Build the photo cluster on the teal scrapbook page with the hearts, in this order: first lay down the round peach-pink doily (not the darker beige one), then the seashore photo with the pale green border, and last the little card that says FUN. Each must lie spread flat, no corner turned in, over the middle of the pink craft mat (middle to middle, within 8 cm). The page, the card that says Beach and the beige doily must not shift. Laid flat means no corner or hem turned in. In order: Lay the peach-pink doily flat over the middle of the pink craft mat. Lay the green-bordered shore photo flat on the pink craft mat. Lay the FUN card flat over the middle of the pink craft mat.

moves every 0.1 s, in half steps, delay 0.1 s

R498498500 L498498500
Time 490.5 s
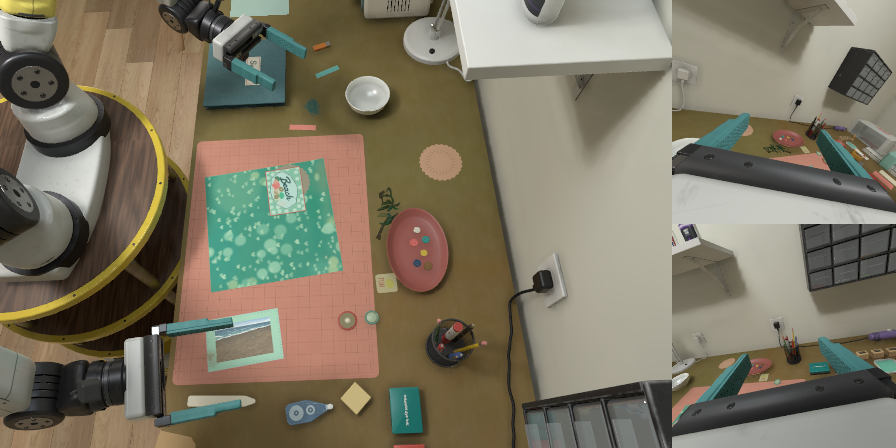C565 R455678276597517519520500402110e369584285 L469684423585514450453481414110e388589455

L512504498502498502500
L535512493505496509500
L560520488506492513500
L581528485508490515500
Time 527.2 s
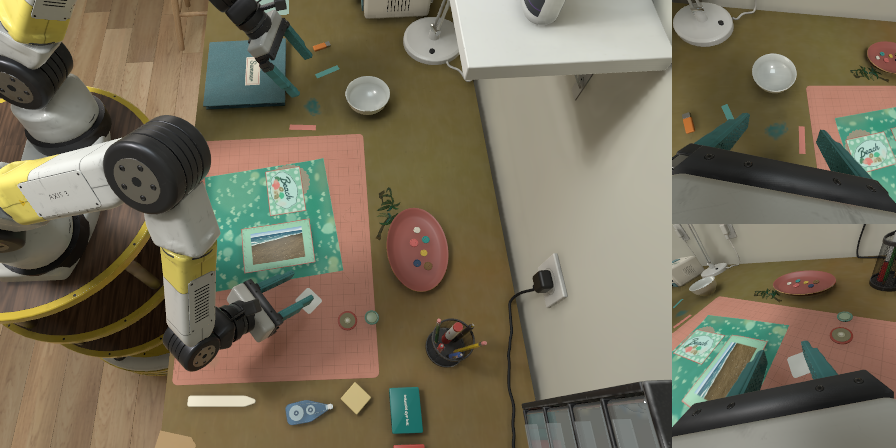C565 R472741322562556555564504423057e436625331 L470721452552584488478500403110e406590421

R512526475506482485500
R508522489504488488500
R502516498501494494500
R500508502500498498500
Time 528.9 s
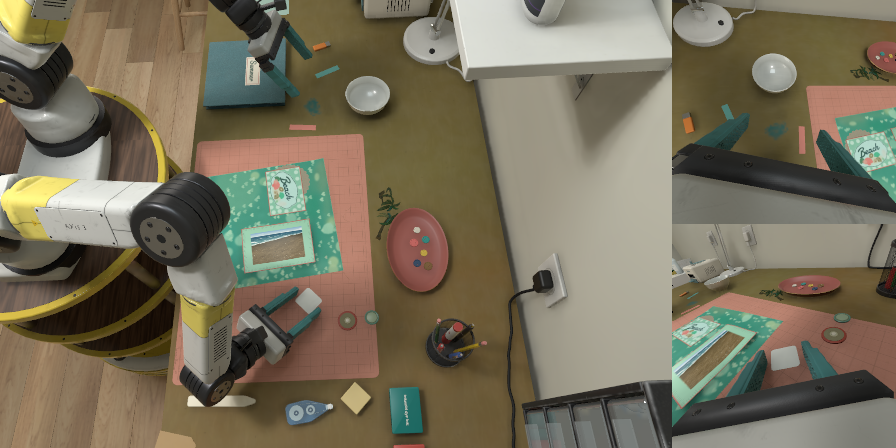C565 R475748318560547565573500432057e440641319 L470721452552584488478500403110e406590421

R498506500
R498508500
R498508502
R498498500
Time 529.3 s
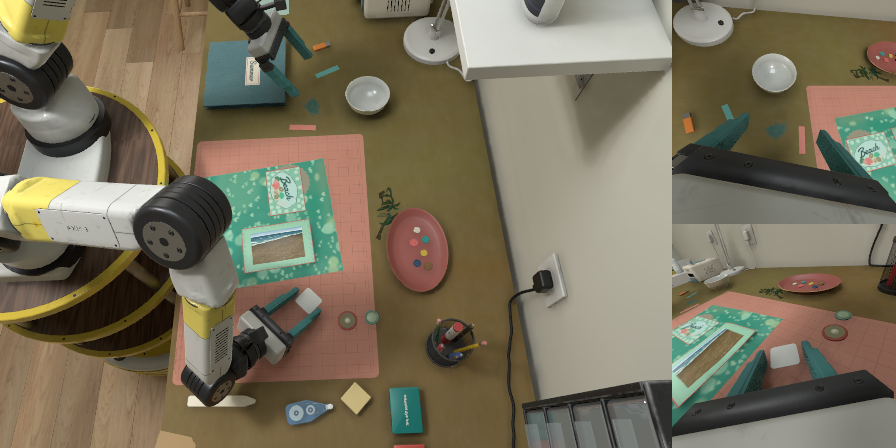C565 R475749318560546565573500432057e440642318 L470721452552584488478500403110e406590421

R498498500
hold
hold
hold
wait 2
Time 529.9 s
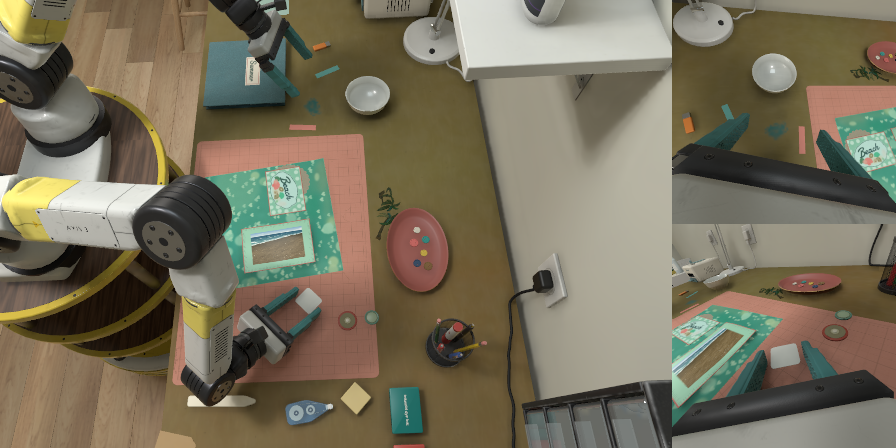C565 R475749318560547565573500432057e440642318 L470721452552584488478500403110e406590421

R498500500
R498502500500500500488
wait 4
R498502500500500500497
hold
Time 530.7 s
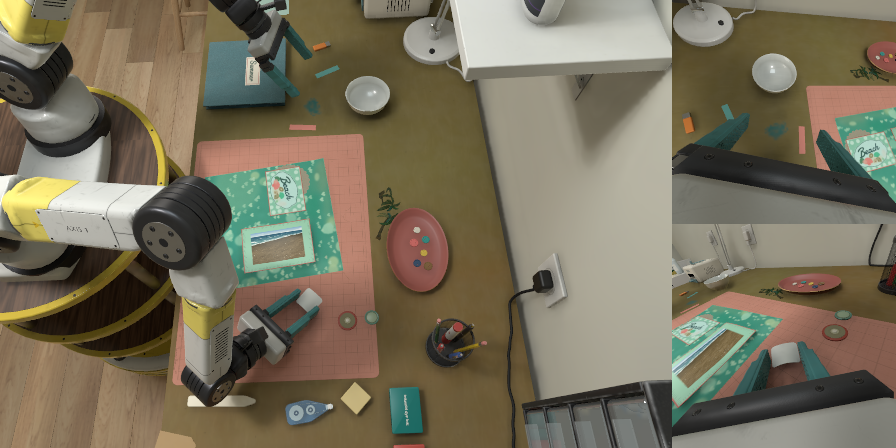C565 R475749318560546565573500432043e440642318 L470721452552584488478500403110e406590421

hold
hold
R498498502
R498492502
R498484500500500500503
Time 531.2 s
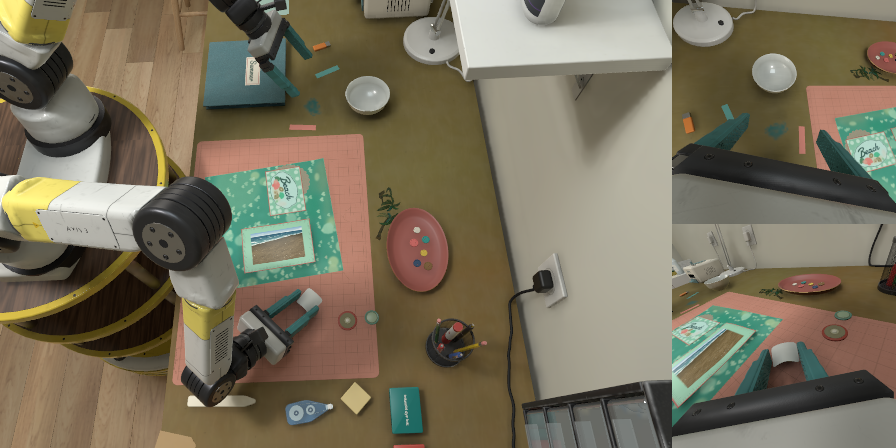C565 R475749318560546565573500432043e440642318 L470721452552584488478500403110e406590421

R498480500
R498474500
R498470500
R498480502500500500497
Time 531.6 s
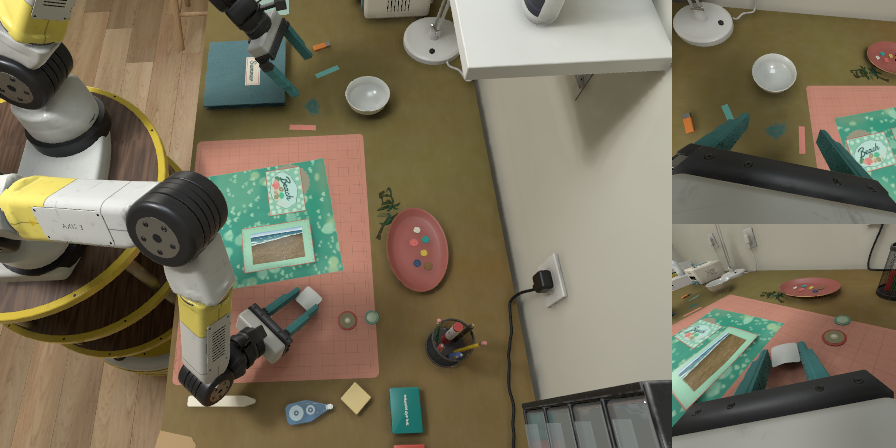C565 R475745318560546565573500432046e439638318 L470721452552584488478500403110e406590421

hold
hold
hold
hold
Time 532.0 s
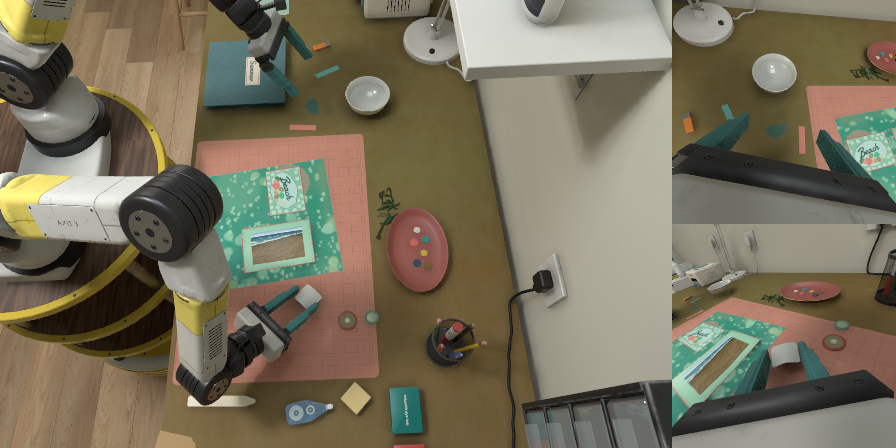C565 R475743318560546565573500432044e439635319 L470721452552584488478500403110e406590421

hold
R498492502487492490500
R496486501477482479500e503496525
R494484503469478474500
R493482507466474469500
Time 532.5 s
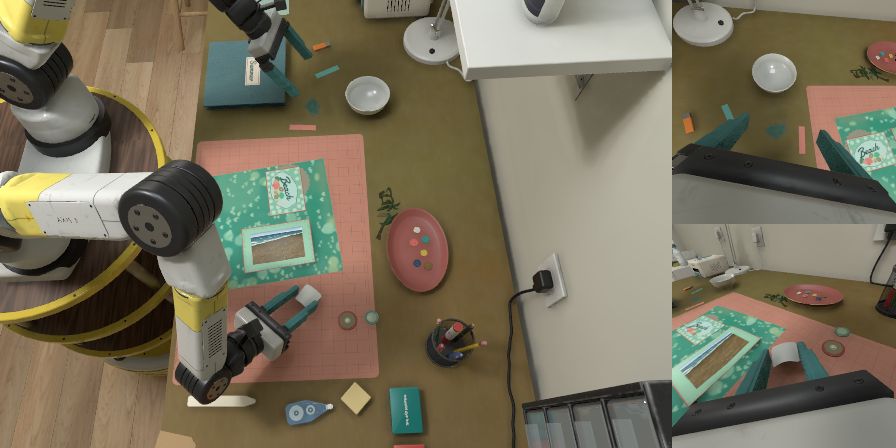C565 R474741318560547565577488437044e439635321 L470721452552584488478500403110e406590421

R492480511461470464500
R490480515457468462500
R487480520453464459500e499488550
R485482524451460459500e500492559
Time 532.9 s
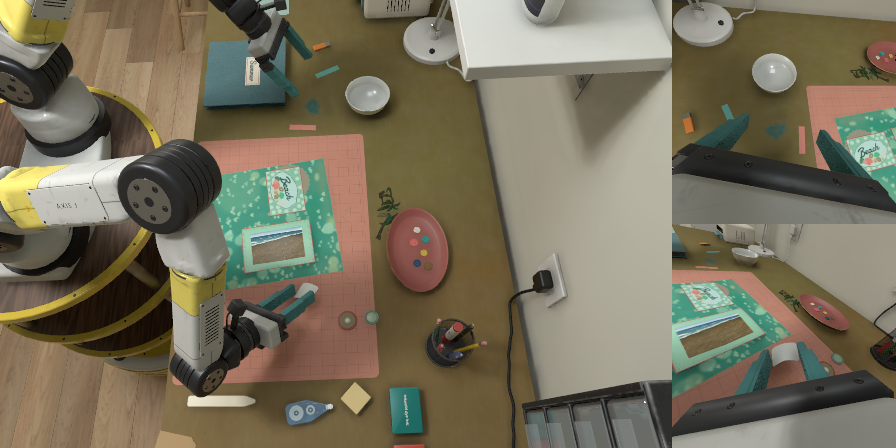C565 R473738321559551563580452464044e438631328 L470721452552584488478500403110e406590421

R482486530450458457500e498494558
R481488532448456454500e498498558
R481492534448454452500e498504560
R481498536448452452500e497510562
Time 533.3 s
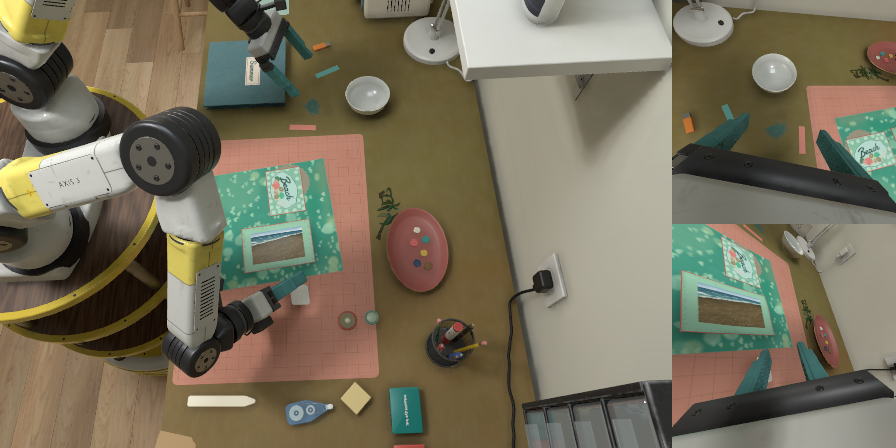C565 R469734327557555561562422513043e437629341 L470721452552584488478500403110e406590421

R481502534448450452500e497518562
R481504536450450453500e497522562
R483508536450450451500
R483508534452452451500e495510538
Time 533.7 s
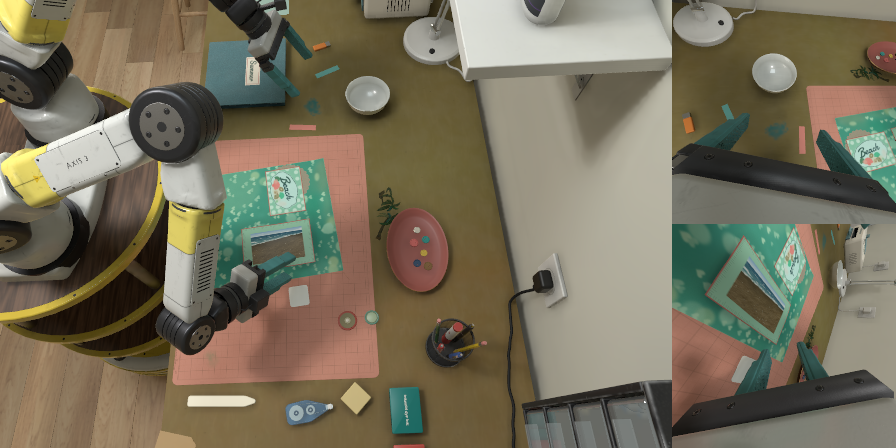C565 R465735336555559559511424565043e436634358 L470721452552584488478500403110e406590421

R483510534456454453500e494508529
R485510532458454456500e494508527
R487512533459456458500e495506523
R488512531463460461500
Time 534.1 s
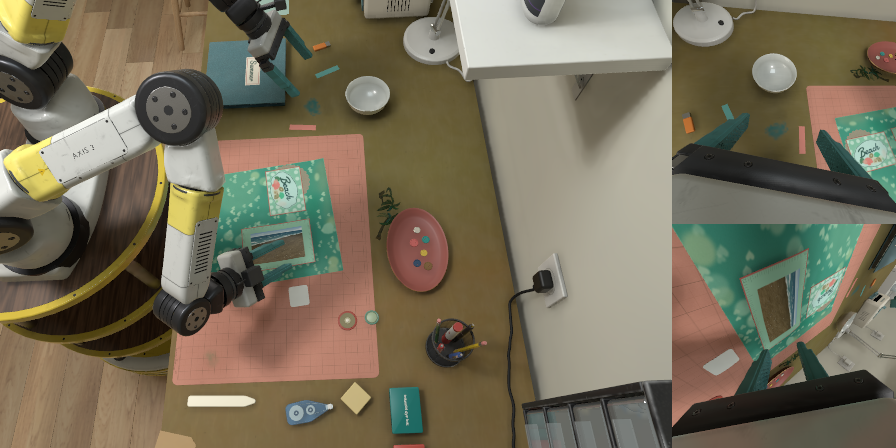C565 R462737343555559559462455581043e435635364 L470721452552584488478500403110e406590421

R490512527467464463500
R493512523468468467500
R493512519474472472500
R492512515479478477500
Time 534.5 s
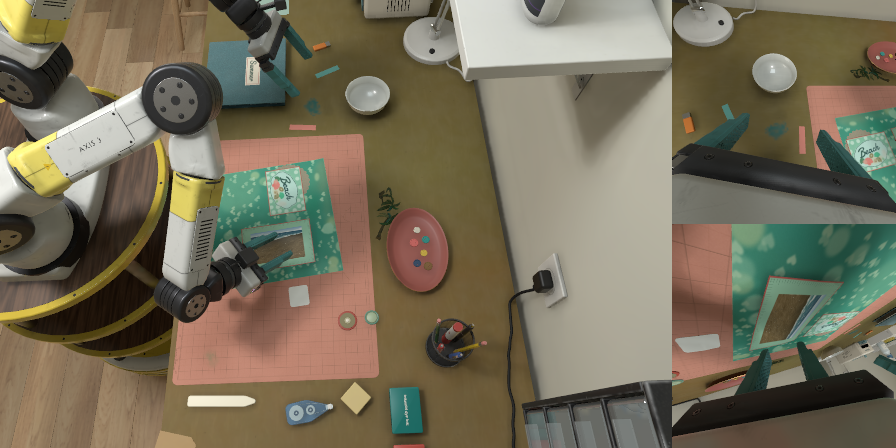C565 R460740348555559559435486575043e434640371 L470721452552584488478500403110e406590421

R495510509488488486500
R495510507
hold
hold
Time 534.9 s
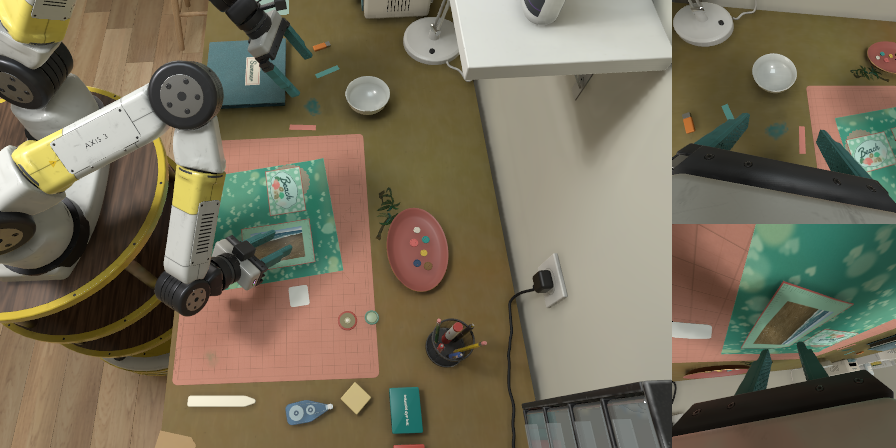C565 R459743351555559559427501568043e433644375 L470721452552584488478500403110e406590421

hold
hold
hold
R498500498
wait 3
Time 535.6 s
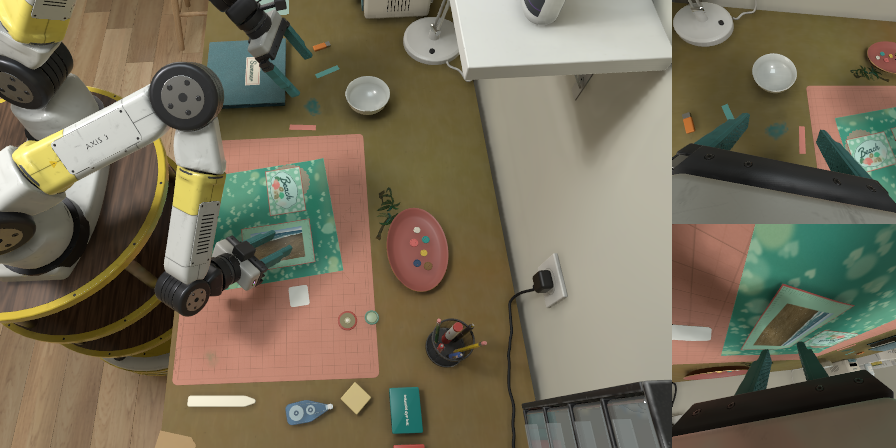C565 R459743351555559559427501568043e433644375 L470721452552584488478500403110e406590421

R501496494502488500510
R502492488502476500500
R505492477500470500500
R510494469500468500500e521514452
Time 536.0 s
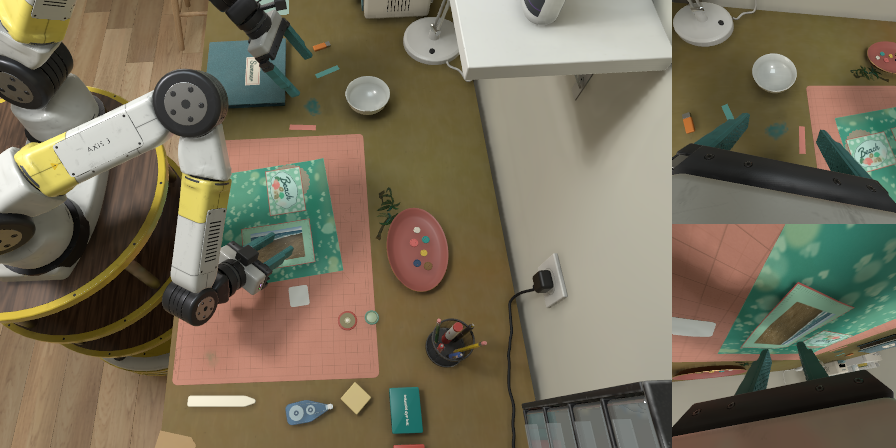C565 R460742349548559565419500559051e435646372 L470721452552584488478500403110e406590421

R513494461502466500500e523502435
R515494454500466500500e521494422
R515496448500464500500e518488414
R515498448500464500500e515486407
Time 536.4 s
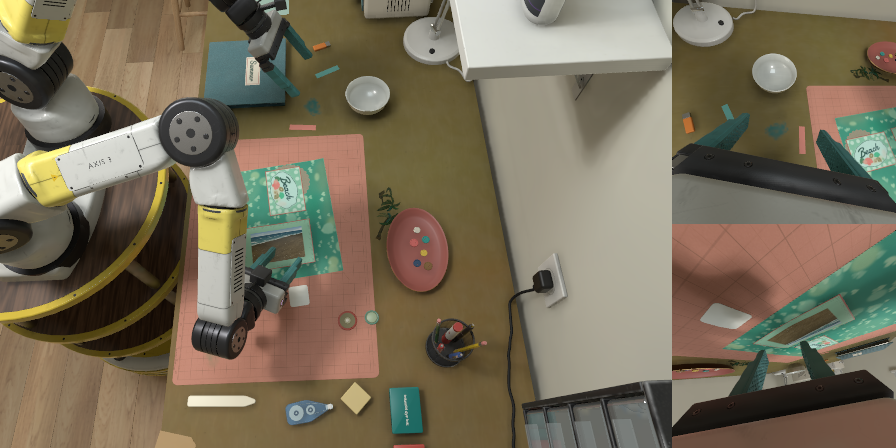C565 R464741339526559577405499532053e441646354 L470721452552584488478500403110e406590421

R515502448500464500500e511490409
R515506450500466500500e506498412
R517510454500466498500e505508422
R514512460498468498500e503520434
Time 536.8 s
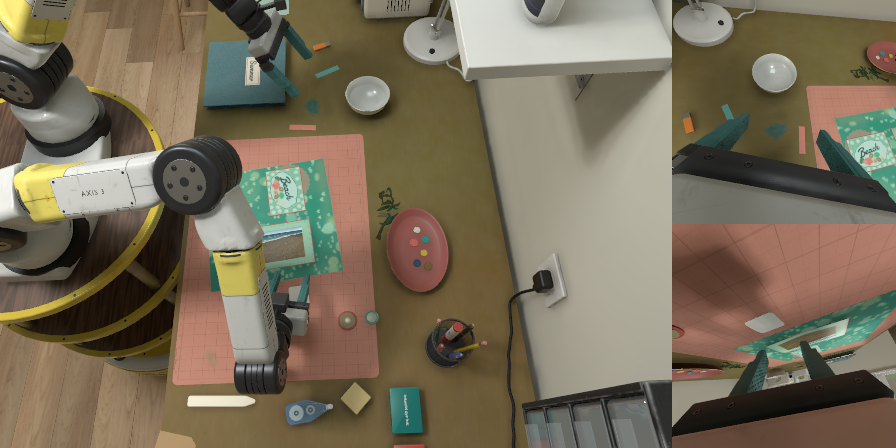C565 R468743328504558581400500505053e443645334 L470721452552584488478500403110e406590421

R509514467498470500500e502522446
R505516477500474500500e500522454
R502514486500482500500e501516466
R499510496e499508480
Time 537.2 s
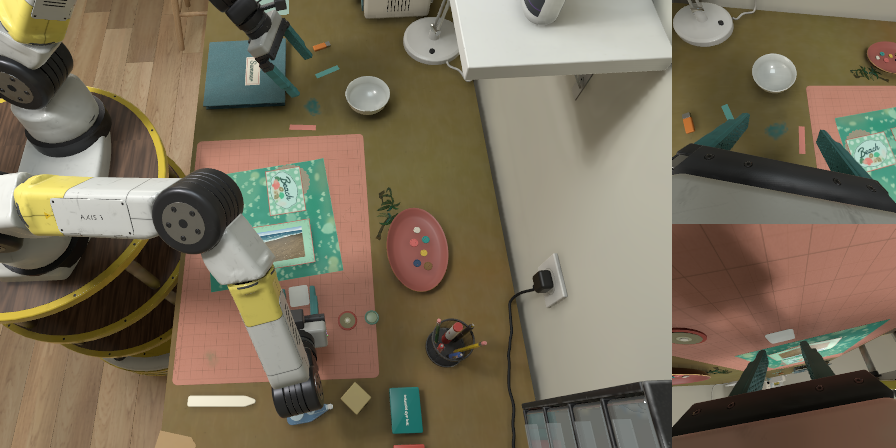C565 R469746322489558581401500487053e443648326 L470721452552584488478500403110e406590421

R500504500498498498500
hold
R498498500500500500500
hold
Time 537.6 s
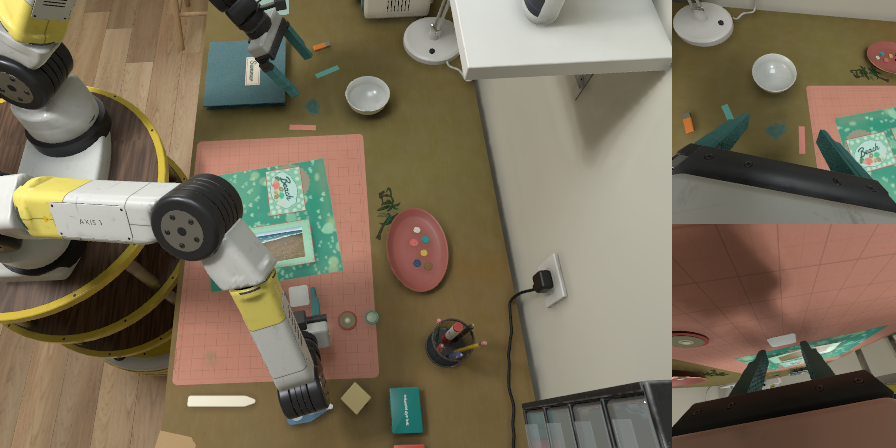C565 R470747322487559580401500484053e443649323 L470721452552584488478500403110e406590421

R498500500
R496504501
R496508501e498502488
R496508501500502500500e497498481
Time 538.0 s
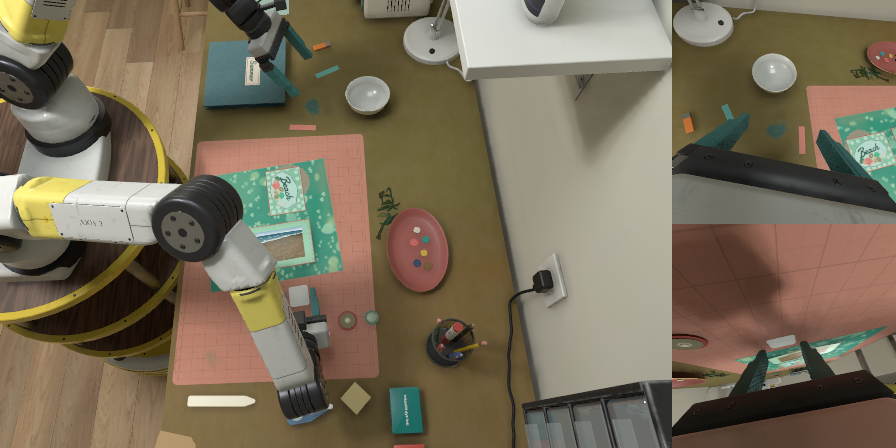C565 R469748322487558580401500484053e443649323 L470721452552584488478500403110e406590421

R498506500e498500484
R498506500e498502486
R498506500e498502486
R498508500e498502486
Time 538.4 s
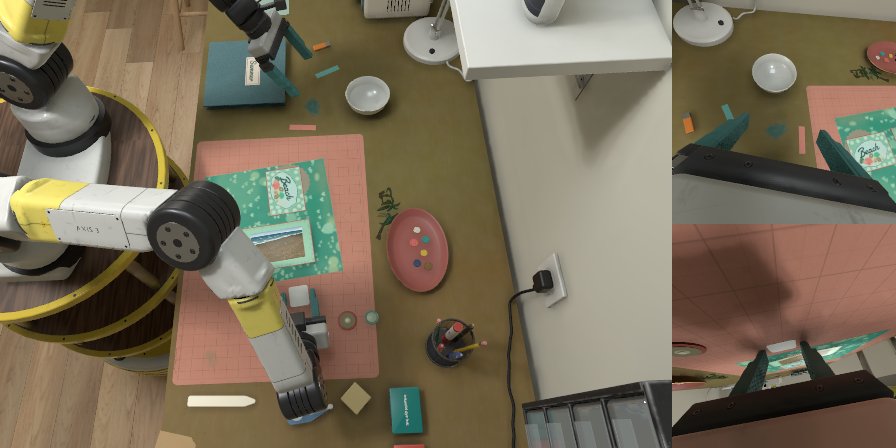C565 R469750322488558580401500485053e442648320 L470721452552584488478500403110e406590421

R498498500e502506502
R498498500
hold
hold
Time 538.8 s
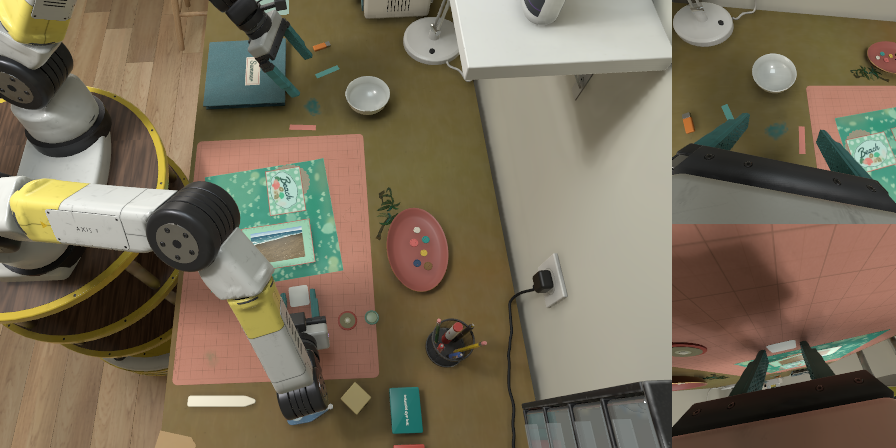C565 R469750322488558580401500485053e442648319 L470721452552584488478500403110e406590421

hold
hold
R498500500
R498500500500500500489
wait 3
R498502502500500500497
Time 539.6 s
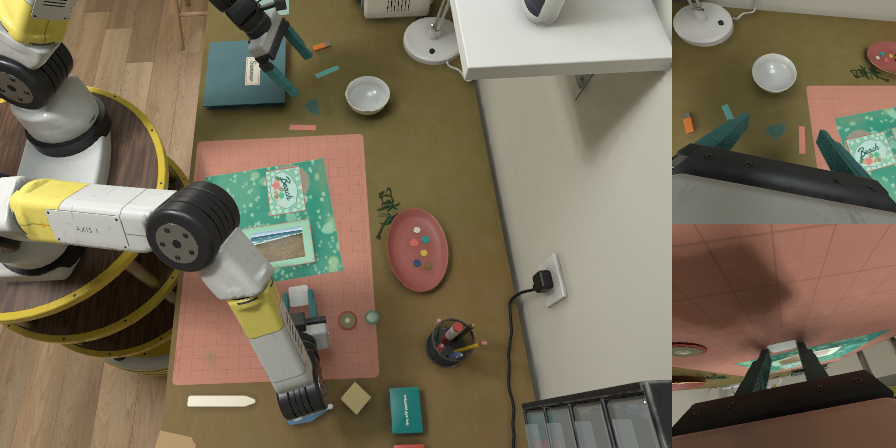C565 R469750322488558580401500485044e442648319 L470721452552584488478500403110e406590421

hold
R498506500
hold
hold
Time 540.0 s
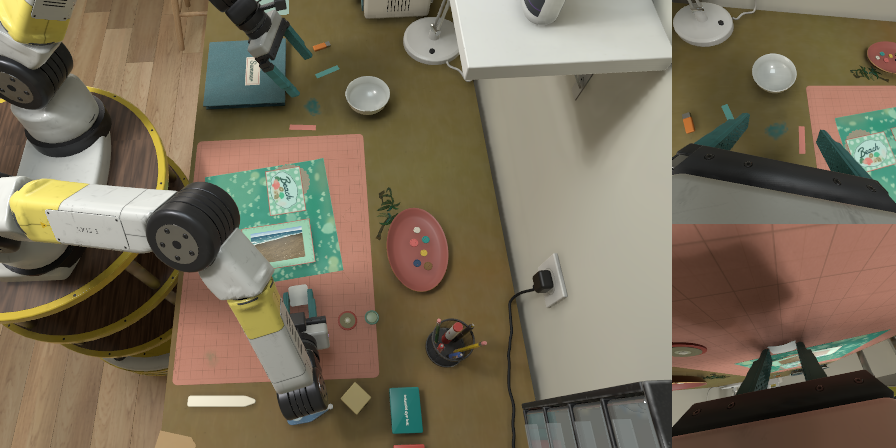C565 R469750322488558581401500485042e442648319 L470721452552584488478500403110e406590421

hold
hold
R498498500500500500500
hold
hold
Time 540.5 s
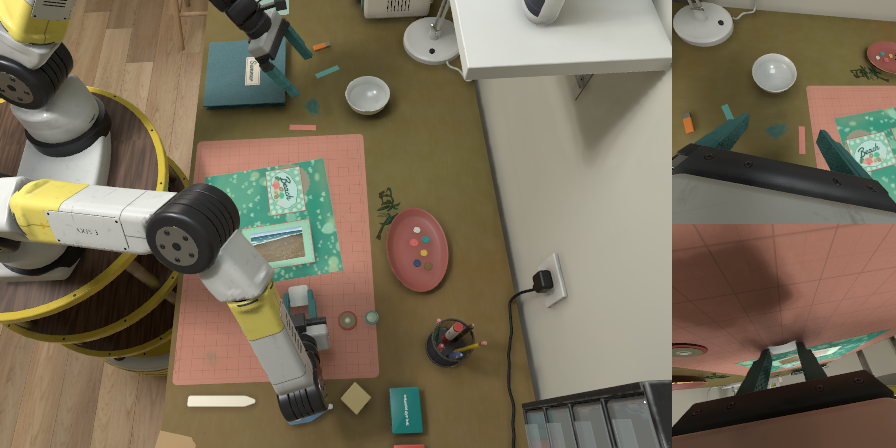C565 R469749322488558581401500485042e442648319 L470721452552584488478500403110e406590421

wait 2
R498502500
Re497502490
R498504502e496498483
R498504500e496498485
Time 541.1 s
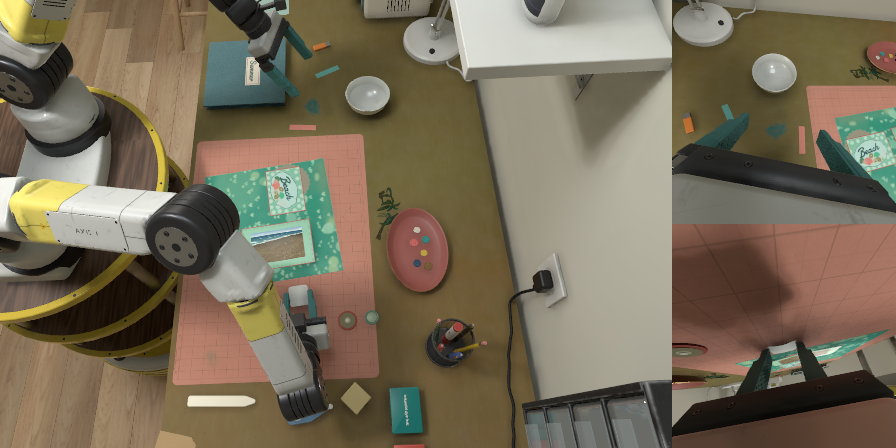C565 R469750322488557581401500485042e442648318 L470721452552584488478500403110e406590421

R498502500
R498498500
R498490502
R498482502
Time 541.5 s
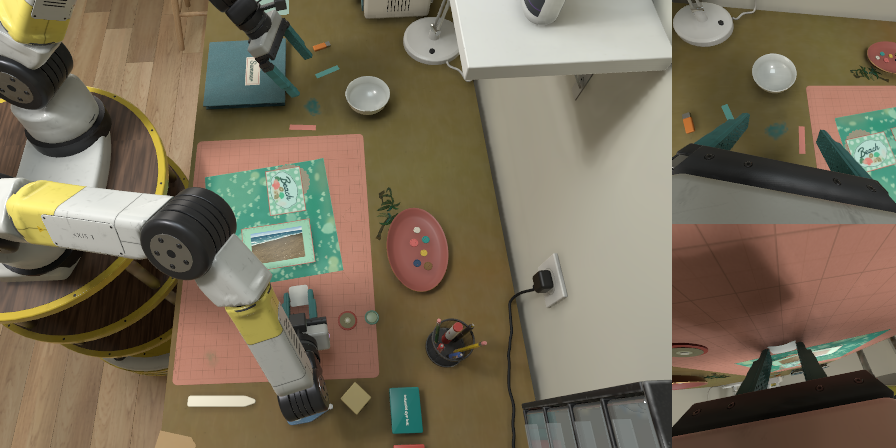C565 R469749322488558581401500485042e441646316 L470721452552584488478500403110e406590421

R498474500
R498466500
R498464500
R498468500500502502500
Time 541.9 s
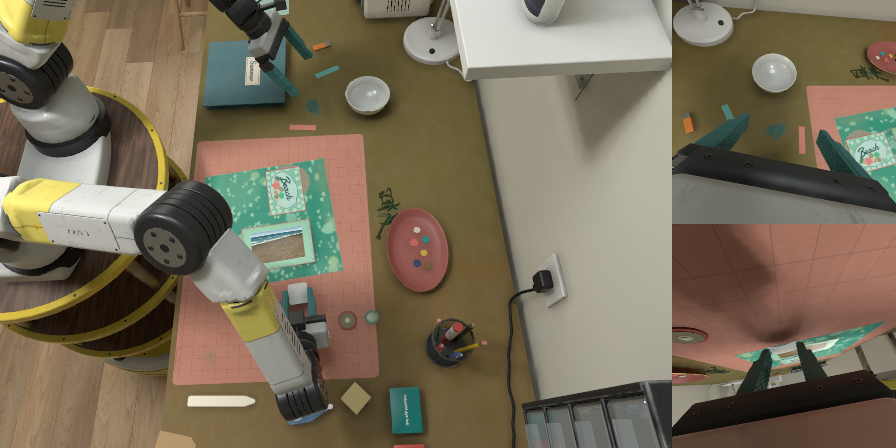C565 R469744322488558581401500485042e440642317 L470721452552584488478500403110e406590421

R496482499498512518500
R498492500495526536500e504508513
R498498502493538551500e508516515
R500498502491546565500e506516515
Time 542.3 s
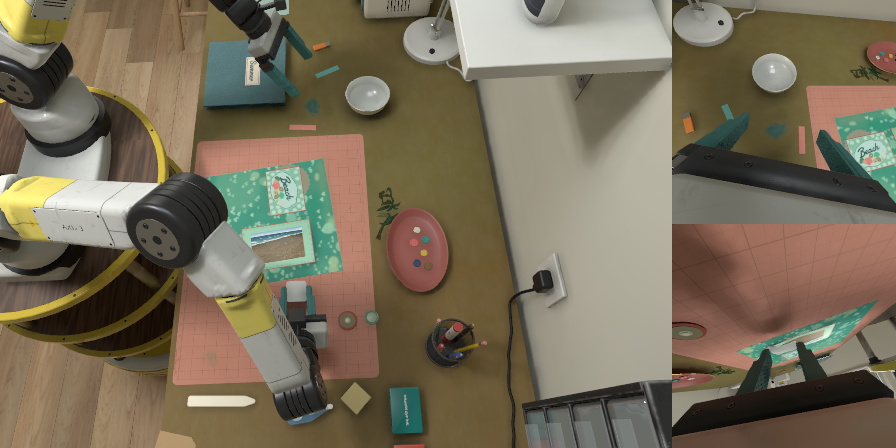C565 R469740322488558581401486496042e440639318 L470721452552584488478500403110e406590421

R498498500490552573500e506518513
R498500500489556579500e506518513
R498500502490560583500e506518513
R498498500488562585500e505514509
